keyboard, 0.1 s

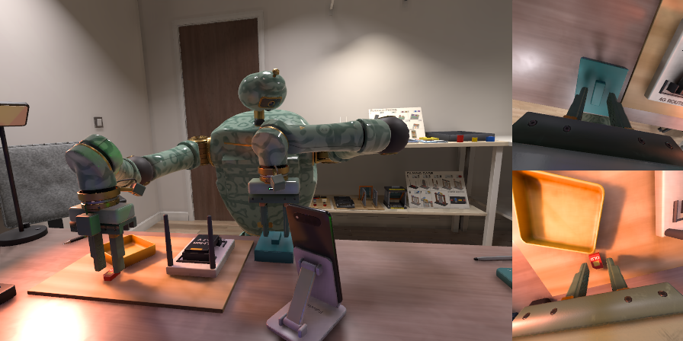R -299 265 503, 0 100 -2, 97 -1 -24, 33. L 37 251 606, 1 100 0, -98 1 20, 36. Base. Camera 301, -1 17 98, 100 4 0

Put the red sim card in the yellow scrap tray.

R> f2 L> f2
